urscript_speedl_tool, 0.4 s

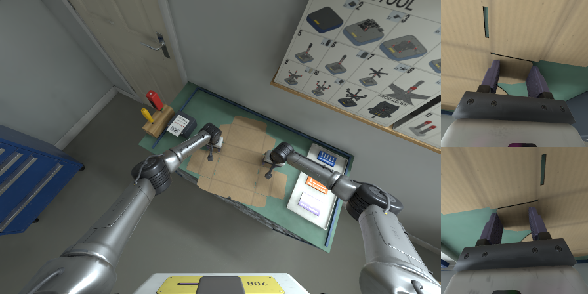R 266 838 234, -5 100 2, -95 -5 30, 51. L -35 839 328, 5 100 -2, -96 5 29, 51. Base. Head 0 69. Camera 852, 0 93 36, 100 0 0

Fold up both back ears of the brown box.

speedl(in_tool([0.075, -0.030, -0.002, 0.00, -0.01, 0.28]), a=5) # right
rq_move(119) # right
speedl(in_tool([-0.009, -0.033, 0.002, 0.00, 0.03, 0.28]), a=5) # left
rq_move(118) # left
set_base([0.000, 0.000, 0.000])
set_head([0.00, 0.00])
